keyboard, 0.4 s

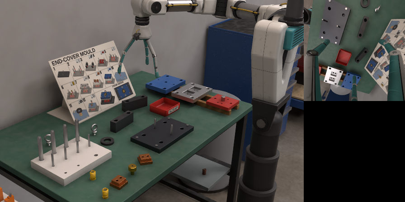R -29 648 1724, 0 100 0, -70 0 71, 175, tips 0 -96 200, 83 48 200, -83 48 200. Base. Camera 1735, 1 42 91, 100 -3 0

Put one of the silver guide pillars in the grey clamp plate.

> a1 s2 B 0 72 -0.4
